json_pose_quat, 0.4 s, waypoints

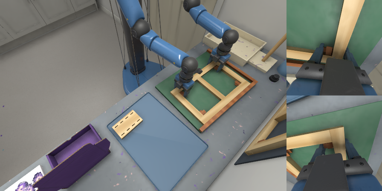R 584 -143 33, 0 0 -100, -100 -1 0, 65. L 580 154 32, 0 0 -100, -100 -1 0, 65. Base. Camera 837 -570 776, -42 27 -86, 60 80 -4
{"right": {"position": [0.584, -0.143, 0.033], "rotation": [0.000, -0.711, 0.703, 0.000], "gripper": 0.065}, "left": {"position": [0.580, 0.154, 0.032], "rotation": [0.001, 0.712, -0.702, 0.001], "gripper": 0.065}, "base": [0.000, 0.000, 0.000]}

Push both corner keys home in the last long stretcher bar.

{"right": {"rotation": [0.002, -0.712, 0.702, 0.002], "gripper": 0.080}, "left": {"position": [0.580, 0.154, 0.031], "rotation": [0.001, 0.715, -0.699, 0.001], "gripper": 0.080}}
